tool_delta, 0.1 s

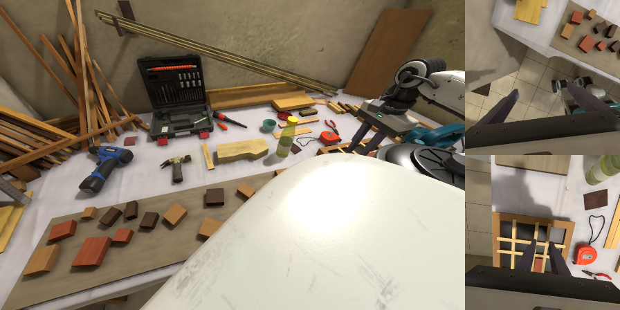R 435 381 390, 1 100 1, -24 -1 97, 33. L -415 236 -145, 0 100 0, 68 0 73, 128. Base. Camera 462, 0 71 70, 100 0 0

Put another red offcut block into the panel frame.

R556499499500501502539 L500500500 B500500500
